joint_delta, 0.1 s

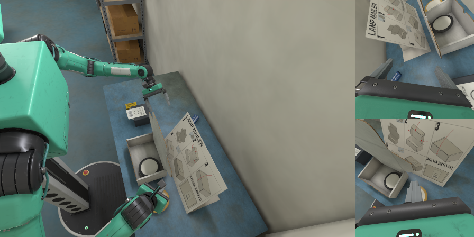R joints -14 40 8 134 -122 73 -17, 443 -289 240, 50 45 -74, 66 -75 -1, 0. L joints 17 40 -26 111 74 -67 94, 536 165 207, 23 -70 -68, -81 25 -53, 110. Torso joints 822. Base. Camera 384 -505 1039, 22 55 -81, 96 -28 8

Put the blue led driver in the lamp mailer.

R499500501501500500500500 L557444488388478480610500 B500500500
